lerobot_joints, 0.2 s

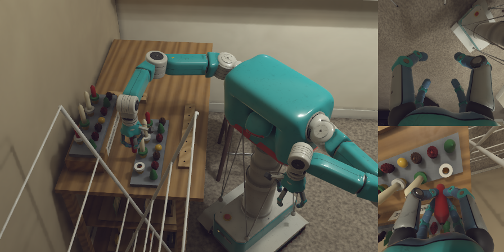R joints 96 51 -77 71 100 -92 54, 576 -247 934, 0 0 -100, 97 -25 0, 16, tips 0 -14 122, 14 0 122, 0 15 122, -15 0 122. L joints 57 91 -26 135 -67 102 -27, 306 338 963, -1 1 -100, 0 -100 -1, 70, tips 0 42 123, 41 0 123, 0 -41 123, -42 0 123. Torso joints 334. Base. Camera 1087 751 2100, -45 -56 -70, -78 63 0
{"right_j1.pos": 96.1, "right_j2.pos": 51.3, "right_j3.pos": -77.3, "right_j4.pos": 70.8, "right_j5.pos": 100.4, "right_j6.pos": -92.5, "right_j7.pos": 54.2, "right_grip.pos": 12, "right_thumb_x.pos": 0.0, "right_thumb_y.pos": -14.4, "right_thumb_z.pos": 122.1, "right_index_x.pos": 14.3, "right_index_y.pos": 0.0, "right_index_z.pos": 122.1, "right_middle_x.pos": 0.0, "right_middle_y.pos": 14.8, "right_middle_z.pos": 121.8, "right_ring_x.pos": -14.7, "right_ring_y.pos": 0.0, "right_ring_z.pos": 122.1, "left_j1.pos": 57.1, "left_j2.pos": 91.1, "left_j3.pos": -25.6, "left_j4.pos": 134.8, "left_j5.pos": -67.5, "left_j6.pos": 102.2, "left_j7.pos": -27.2, "left_grip.pos": 55, "left_thumb_x.pos": 0.0, "left_thumb_y.pos": 41.7, "left_thumb_z.pos": 123.4, "left_index_x.pos": 41.5, "left_index_y.pos": 0.0, "left_index_z.pos": 123.1, "left_middle_x.pos": 0.0, "left_middle_y.pos": -41.5, "left_middle_z.pos": 123.1, "left_ring_x.pos": -41.5, "left_ring_y.pos": 0.0, "left_ring_z.pos": 123.1, "t1.pos": 333.8, "forward.pos": 0.0, "left.pos": 0.0, "turn_left.pos": 0.0}

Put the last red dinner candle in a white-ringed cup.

{"right_j1.pos": 93.6, "right_j2.pos": 47.1, "right_j3.pos": -77.8, "right_j4.pos": 69.4, "right_j5.pos": 98.4, "right_j6.pos": -89.4, "right_j7.pos": 55.3, "right_grip.pos": 1, "right_thumb_x.pos": 0.0, "right_thumb_y.pos": -1.8, "right_thumb_z.pos": 115.1, "right_index_x.pos": -4.7, "right_index_y.pos": 0.0, "right_index_z.pos": 111.1, "right_middle_x.pos": 0.0, "right_middle_y.pos": -3.8, "right_middle_z.pos": 111.3, "right_ring_x.pos": 4.8, "right_ring_y.pos": 0.0, "right_ring_z.pos": 111.1, "left_j1.pos": 57.1, "left_j2.pos": 91.1, "left_j3.pos": -25.5, "left_j4.pos": 134.8, "left_j5.pos": -67.4, "left_j6.pos": 102.2, "left_j7.pos": -27.1, "left_grip.pos": 56, "left_thumb_x.pos": 0.0, "left_thumb_y.pos": 42.1, "left_thumb_z.pos": 123.6, "left_index_x.pos": 42.0, "left_index_y.pos": 0.0, "left_index_z.pos": 123.1, "left_middle_x.pos": 0.0, "left_middle_y.pos": -42.0, "left_middle_z.pos": 123.1, "left_ring_x.pos": -42.0, "left_ring_y.pos": 0.0, "left_ring_z.pos": 123.1, "t1.pos": 333.8, "forward.pos": -0.2, "left.pos": 0.0, "turn_left.pos": 0.0}
